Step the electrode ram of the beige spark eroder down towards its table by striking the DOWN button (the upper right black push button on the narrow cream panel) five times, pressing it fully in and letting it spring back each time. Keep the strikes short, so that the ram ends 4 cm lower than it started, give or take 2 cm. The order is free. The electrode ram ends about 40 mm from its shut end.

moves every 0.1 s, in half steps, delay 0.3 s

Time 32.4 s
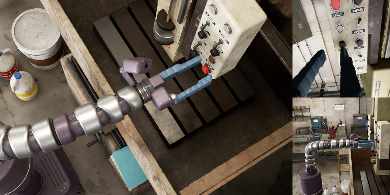C571 R553800379586499551449500586060e430805315

R446498470
R468498485
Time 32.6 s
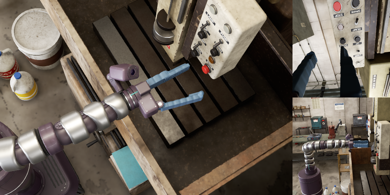C571 R544800373586498550450500586092e422803307

hold
R498498502500498502500
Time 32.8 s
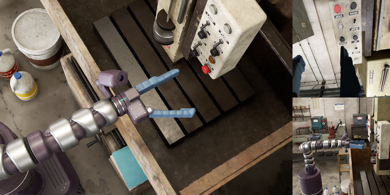C571 R536800368586498551449501586116e416803301

hold
hold
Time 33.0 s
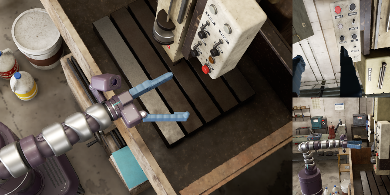C571 R533800366586499552448501586116e413803298

hold
hold
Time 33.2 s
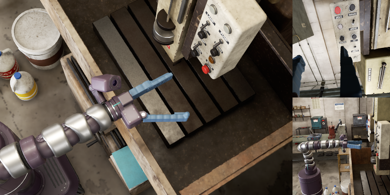C571 R533800366585499552448500585116e413803298

R496496501
hold
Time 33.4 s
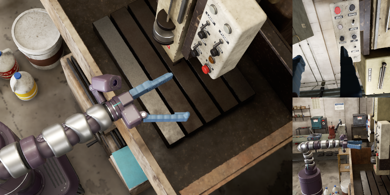C571 R533800366585500552448500585116e413803298

hold
hold
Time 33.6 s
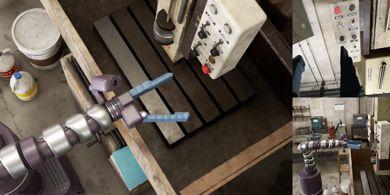C571 R533800366585500552448500585116e413803298

hold
hold
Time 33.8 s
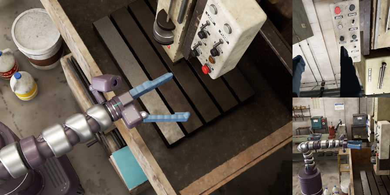C571 R533800366585500552448500585116e413803298

hold
hold
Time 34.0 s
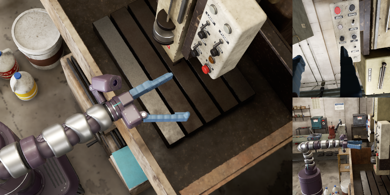C571 R533800366585500552448500585116e413803298

done
